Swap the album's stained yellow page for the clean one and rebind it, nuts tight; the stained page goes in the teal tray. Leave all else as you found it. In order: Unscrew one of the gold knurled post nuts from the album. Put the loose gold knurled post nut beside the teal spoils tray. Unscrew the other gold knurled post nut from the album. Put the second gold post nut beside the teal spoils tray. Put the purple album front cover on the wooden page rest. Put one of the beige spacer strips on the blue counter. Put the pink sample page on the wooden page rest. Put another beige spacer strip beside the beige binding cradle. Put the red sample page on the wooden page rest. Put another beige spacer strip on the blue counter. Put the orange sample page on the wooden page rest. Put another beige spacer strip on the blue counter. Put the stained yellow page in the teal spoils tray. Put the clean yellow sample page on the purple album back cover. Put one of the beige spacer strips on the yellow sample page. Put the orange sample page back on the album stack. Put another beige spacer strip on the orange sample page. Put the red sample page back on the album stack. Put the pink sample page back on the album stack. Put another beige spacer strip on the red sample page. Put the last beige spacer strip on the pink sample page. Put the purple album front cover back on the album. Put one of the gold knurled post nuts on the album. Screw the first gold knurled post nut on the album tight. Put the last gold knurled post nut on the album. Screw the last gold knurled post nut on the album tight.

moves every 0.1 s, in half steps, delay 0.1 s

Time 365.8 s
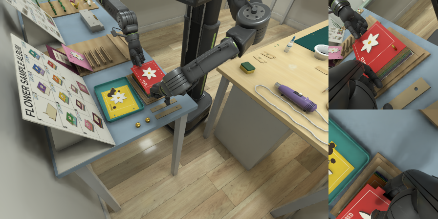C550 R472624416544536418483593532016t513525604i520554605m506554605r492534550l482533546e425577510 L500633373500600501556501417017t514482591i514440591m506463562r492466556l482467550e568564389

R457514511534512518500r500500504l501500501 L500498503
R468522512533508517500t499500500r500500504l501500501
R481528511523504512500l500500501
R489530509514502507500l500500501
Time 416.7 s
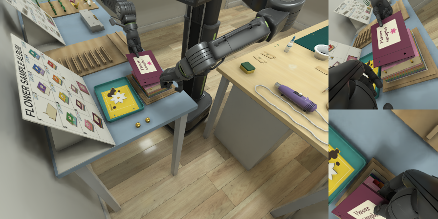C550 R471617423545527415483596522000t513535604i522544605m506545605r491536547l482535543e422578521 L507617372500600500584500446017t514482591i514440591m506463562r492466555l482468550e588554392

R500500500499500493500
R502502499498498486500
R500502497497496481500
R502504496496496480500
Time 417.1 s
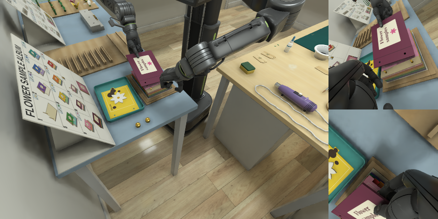C550 R471617423547525415488597522000t513535604i522544605m506545605r491536547l482535543e422579521 L507617372500600500584500446017t514482591i514440591m506463562r492466555l482468550e588554392

R502502496496496480500t506533479
R502502496496496480500
hold
R500500500498498491500
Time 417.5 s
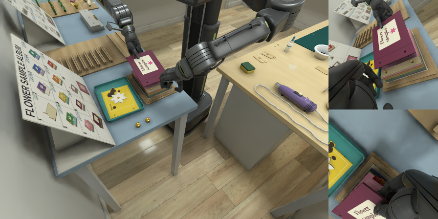C550 R471617422551519416497598520000t514535604i523544605m506545605r491536547l482535543e422580522 L507617372500600500584500446017t514482591i514440591m506463562r492466555l482468550e588554392

Ri494487493
hold
hold
hold
R507504496
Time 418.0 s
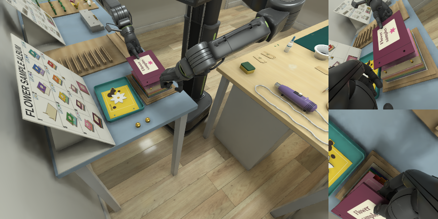C550 R471617421552517416500598520000t514535604i522544604m506545605r491536547l482535543e422580523 L507617372500600500584500446017t514482591i514440591m506463562r492466555l482468550e588554392

R514510488498498501500
R518514482
R517514480
R514510486
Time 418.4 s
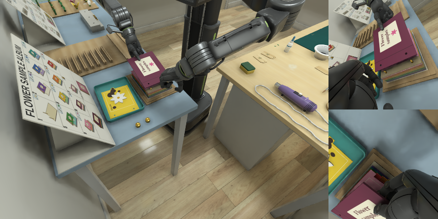C550 R473619420552517416499598519000t514535604i522544604m506545605r491536547l482535543e423581521 L507617372500600500584500446017t514482591i514440591m506463562r492466555l482468550e588554392

hold
R503500500
hold
Rt507533479i494486493
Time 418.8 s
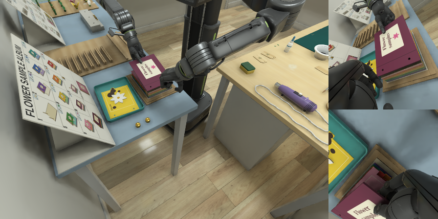C550 R475620418552517416499598519000t514535604i522544604m506545605r491536547l482535543e425582518 L507617372500600500584500446017t514482591i514440591m506463562r492466555l482468550e588554392

hold
R500498503498498501500i494484492
R498500501i496481490m499484490
R498502501498498501500
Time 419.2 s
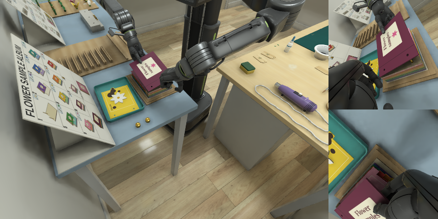C550 R475620418552517416499598519000t515536604i520546605m505544605r491536547l482535543e425582518 L507617372500600500584500446017t514482591i514440591m506463562r492466555l482468550e588554392

R498508501498498501500t505533480i495482491m499485491
R500510503i496481490m500487492
R500512503
R500510503
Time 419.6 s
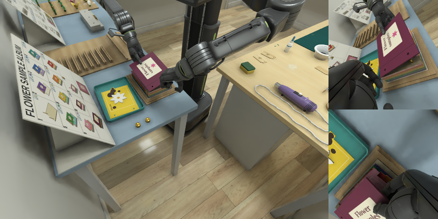C550 R474621418553517417498598518000t515536604i520546605m504544605r491536547l482535543e425583518 L507617372500600500584500446017t514482591i514440591m506463562r492466555l482468550e588554392

hold
hold
hold
R500500503
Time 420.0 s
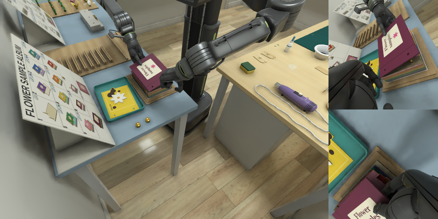C550 R474623418553517417498598518000t514536604i520546605m504544605r491536547l482535543e425583518 L507617372500600500584500446017t514482591i514440591m506463562r492466555l482468550e588554392

hold
Rt504533480
R500496503
R501490504
R501482504
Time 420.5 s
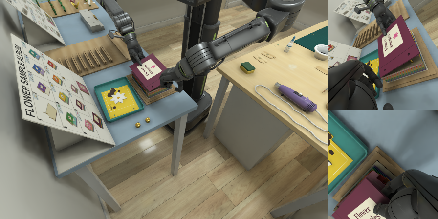C550 R474623418553517417498598518000t514536604i520546605m504544605r491536547l482535543e425583519 L507617372500600500584500446017t514482591i514440591m506463562r492466555l482468550e588554392

R500478503
R500476503
hold
R501488502
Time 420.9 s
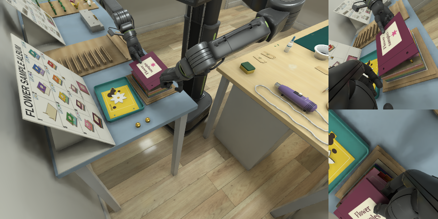C550 R474620418553517417498598518000t514536604i520546605m504544605r491536547l482535543e424582519 L507617372500600500584500446017t514482591i514440591m506463562r492466555l482468550e588554392

R501494502
hold
hold
R500500503498500507500e498492494
R501502504496500514500t503532480
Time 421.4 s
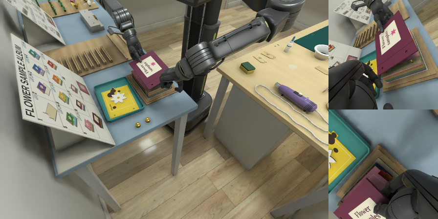C550 R474619418553517417498598518000t514536604i520546605m504544605r491536547l482535543e424582518 L507617372500600500584500446017t514482591i514440591m506463562r492466555l482468550e588554392

R503502503494500521500
R503504503493502522500
R501504502491502523500
R501502502493502522500
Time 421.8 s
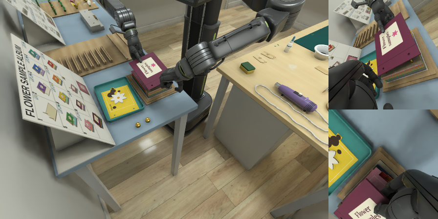C550 R474619418551519416489598516000t513536604i520546605m504544605r491536547l482535543e424581518 L507617372500600500584500446017t514482591i514440591m506463562r492466555l482468550e588554392

hold
R501500502497500508500
R501500504498500504500
hold
